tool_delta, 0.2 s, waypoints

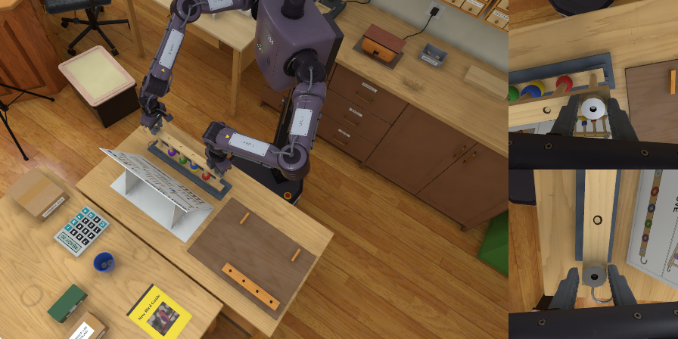R -296 1301 869, 0 100 0, -45 0 -89, 37. L -29 1301 681, 0 100 0, 63 0 -78, 37. Base. Camera 2326, 8 88 47, 100 -9 0

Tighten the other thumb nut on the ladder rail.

R500500500500500500463 L500500500500500500466 B500500500
